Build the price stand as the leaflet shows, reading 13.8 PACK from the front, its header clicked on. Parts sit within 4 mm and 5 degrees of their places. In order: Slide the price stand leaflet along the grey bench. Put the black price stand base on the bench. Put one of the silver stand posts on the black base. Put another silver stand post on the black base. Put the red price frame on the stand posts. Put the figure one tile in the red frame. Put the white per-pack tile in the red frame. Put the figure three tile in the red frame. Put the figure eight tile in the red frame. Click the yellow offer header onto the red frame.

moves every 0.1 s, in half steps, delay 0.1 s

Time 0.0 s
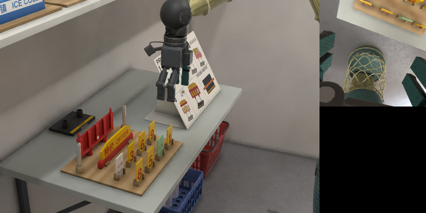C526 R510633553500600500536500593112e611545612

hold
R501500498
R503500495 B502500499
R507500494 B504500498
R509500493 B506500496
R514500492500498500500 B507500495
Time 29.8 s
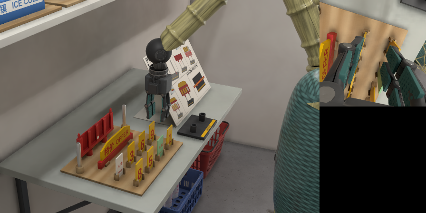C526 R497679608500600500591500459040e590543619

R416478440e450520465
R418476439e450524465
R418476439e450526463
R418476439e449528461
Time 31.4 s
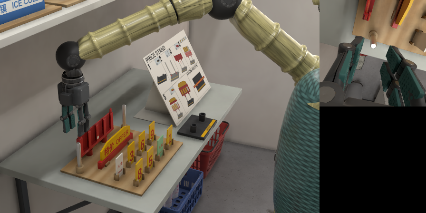C526 R436668562500600500591500459040e547575595

R501498502
hold
hold
R500512500
R501528502
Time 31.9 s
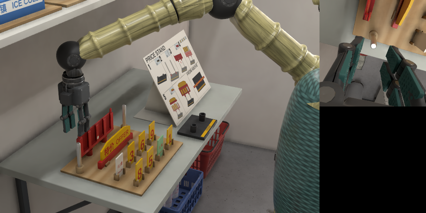C526 R436668563500600500591500459040e547575595

R503546501e487518510
R502554499500502500500e481526527
R500560500e480528526
R500558500e483524511
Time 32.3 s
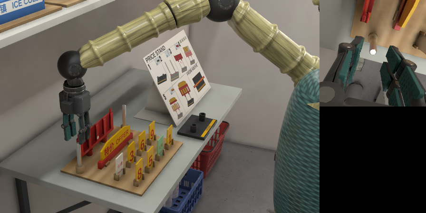C526 R436676563500600500591500458040e544578598

R502548499e486520502
R502532499
R500516500
R500504500
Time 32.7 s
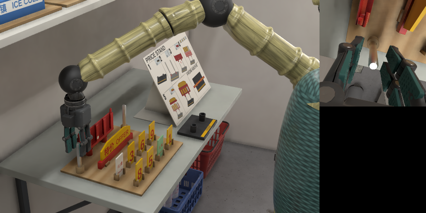C526 R436687563500600500591500458040e542582599

hold
R502500499500500500460
hold
R500500500
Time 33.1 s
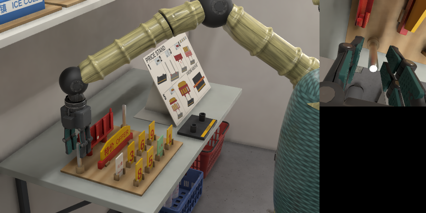C526 R436688563500600500591500458036e541583599

hold
hold
hold
R500488500
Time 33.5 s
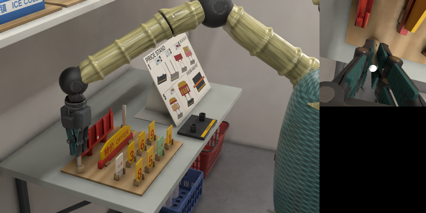C526 R436688563500600500591500458008e541583599

R500476500
R500460500
R500452500
R500458500502500499500
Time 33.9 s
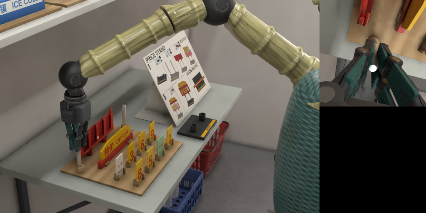C526 R436682563500600500591500458008e543581599

R502470499e505494502
R501486497e502498506
Re499500503
R500500500
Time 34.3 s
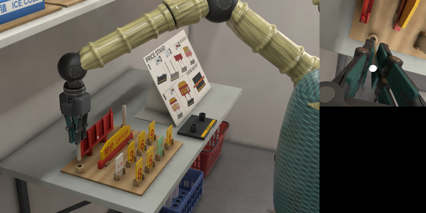C526 R436676563500600501591500458008e544579599

hold
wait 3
R501500502
hold
hold
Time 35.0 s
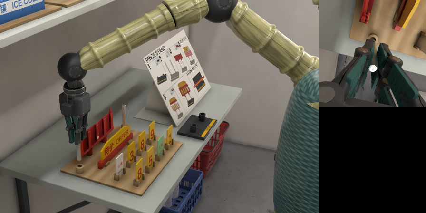C526 R436676563500600500591500458008e544579599

hold
R506488508
R516476522
R533462542
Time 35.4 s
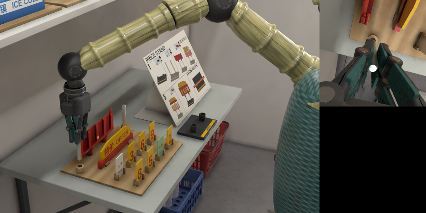C526 R437676564500600501591500458008e545578599

R550454557
R564458564e560444555
R574466567e564446560
R577476569e568450558
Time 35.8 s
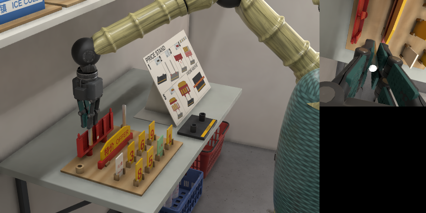C526 R447667575499600500591501458008e555567608

R582484570e569454555
R582490570
R582494570
R583496567e570468553
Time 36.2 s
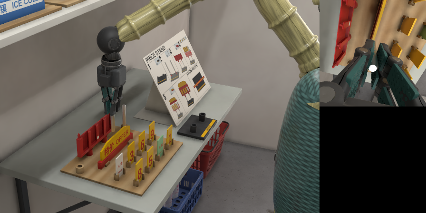C526 R464663590499600500591501458008e570557620

R583496569e571472555
R582498570e572474552
R582500570e571478550
R582500570e574482547
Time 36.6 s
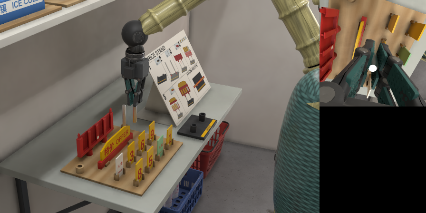C526 R482663606499600500591501458008e586550632

R580500571e574484547
R582502570e575488544
R582502570e577490543
R582504570e577494543
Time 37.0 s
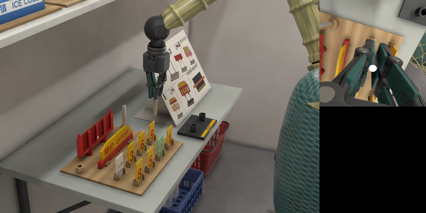C526 R500663621499600500591500458008e603546643

R580506571500498500500e576496542
R581510568e577500539
R582514565e576504537
R583520563e573506534
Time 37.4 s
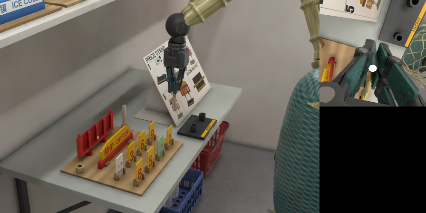C526 R517665636499600499591501459008e620546652

R583526558e570508531
R582534550e564508527
R576538542e553510523
R557532528e537506515
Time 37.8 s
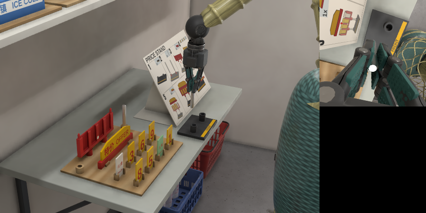C526 R535671649499600499591501459008e637548660

R536522518e520504507
R516510506e507502501
hold
hold
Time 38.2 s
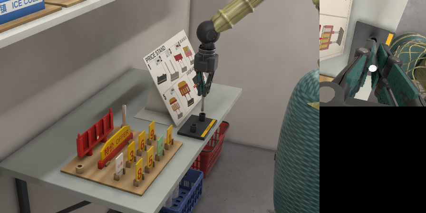C526 R544676653499600500591500459008e643549663

hold
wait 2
R500502500
R500506500
R500508500
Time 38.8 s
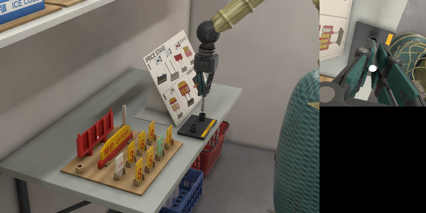C526 R544676653500600500591500459008e642549663

R499508498
R499510498
R500510500
R500510500
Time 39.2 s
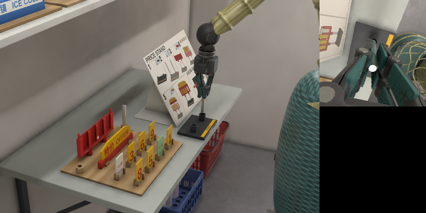C526 R544678653500600500591500459008e641549663

R502510499
R501510497
R499510498
R498510501e491504504
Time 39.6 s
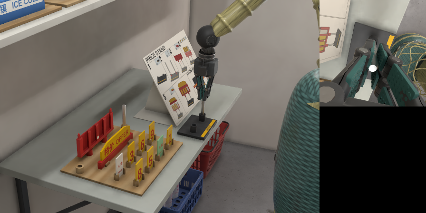C526 R545681653500600500591500459008e639549663

R498510501e493504505
R500510500e494502500
R500510500e493500499
R500510500e493500499
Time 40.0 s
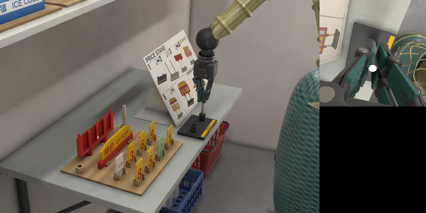C526 R544683653500600499591500459008e638550664

R500510500e491502499
R500510500e491504499
R500510500e491502499
R500510500e491502499
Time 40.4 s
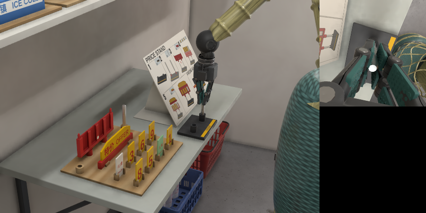C526 R544685653500600499591500459008e636550664

R498510501e491500499
R500500500
hold
hold
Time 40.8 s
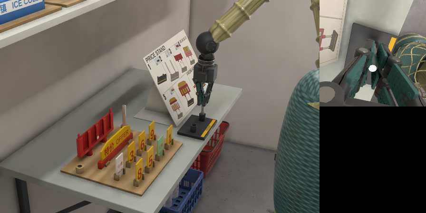C526 R544686653500600500591500459008e635550664

hold
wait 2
R500500500502500499532
hold
hold
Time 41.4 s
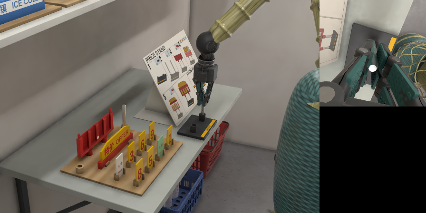C526 R545686653500600500591500459008e635550664

hold
hold
hold
hold
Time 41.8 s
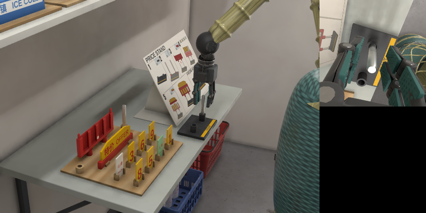C526 R545686654500600500591500459040e635550663

hold
hold
R499484498
R497466499
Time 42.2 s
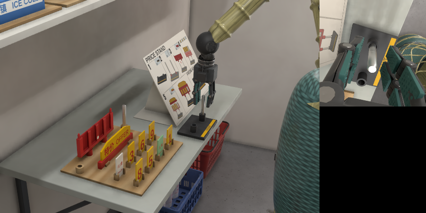C526 R545686654500600500591500459040e635550663

R496448495e530494494
R488440492e527492493
R465446478e493490483
R436458462e455488476
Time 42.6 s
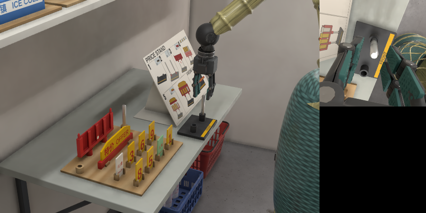C526 R543676653500600500591500459040e641548662

R418476450e428492474
R413490448e415496473
R410498451e411502475
R407500455498502501500e409508475
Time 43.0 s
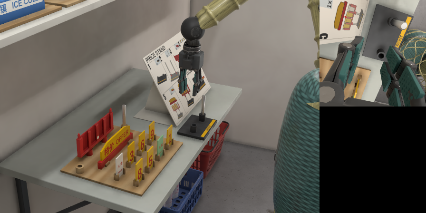C526 R527670643500600501591500459040e627546656

R404504463e411514479
R401504470e412520481
R398504480e414524482
R397506487e416528486
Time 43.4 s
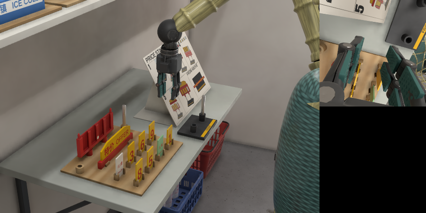C526 R507670635501600500591499458040e607549650

R397508492e417534488
R396510496e418538487
R402510500e423540487
R409510501e430540488
